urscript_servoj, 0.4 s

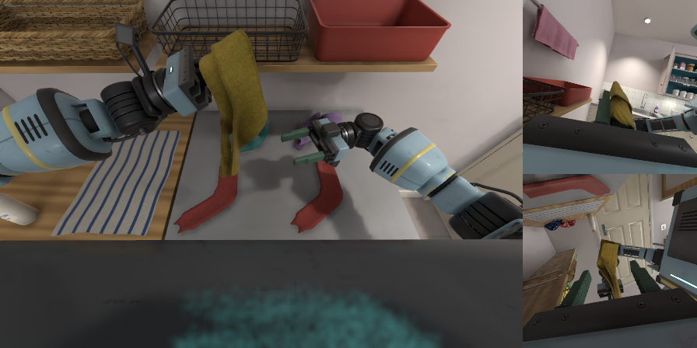R joints 62 35 -55 78 146 -75 -92, 458 -76 197, -31 95 0, -95 -31 0, 70. L joints 84 49 -75 116 -141 -21 -137, 458 33 422, 20 -91 35, -98 -20 2, 3. Torso joints 485. Base. Head 0 56. Camera 126 0 576, 56 0 -83, 0 -100 0
servoj([1.0804, 0.6052, -0.9674, 1.3626, 2.5437, -1.3055, -1.6015]) # right
rq_move(93) # right
servoj([1.4715, 0.8621, -1.3063, 2.0215, -2.4677, -0.3594, -2.3850]) # left
rq_move(247) # left
set_torso([0.485])
set_base([0.000, 0.000, 0.0000])
set_head([-0.0022, 0.9749])

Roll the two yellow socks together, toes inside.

servoj([1.4157, 0.8397, -1.2701, 1.9748, -2.4667, -0.5402, -2.3903]) # left
rq_move(241) # left
set_base([0.000, 0.000, 0.0001])
set_head([-0.0033, 0.9722])
